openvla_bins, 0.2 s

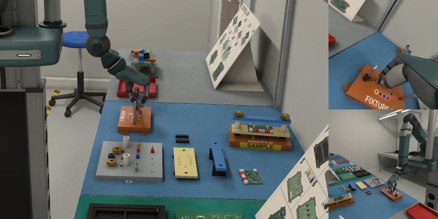R -82 -19 1780, 3 89 45, 100 1 -9, 0, tips 15 38 124, 16 55 126, 6 45 64. Base. Camera 679, 4 -93 -36

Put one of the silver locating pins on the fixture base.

128 130 129 128 128 128 0 128 128 128 128 128 128 128 128 128 128 128 128
